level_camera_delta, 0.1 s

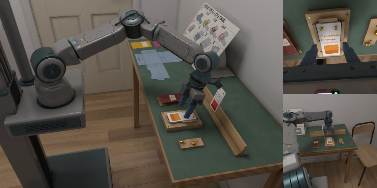R 173 651 743, -27 96 -5, 18 0 -98, 60. Base. Camera 715, 0 61 79, 100 0 0

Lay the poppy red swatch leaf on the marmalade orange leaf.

R514489506504500481500
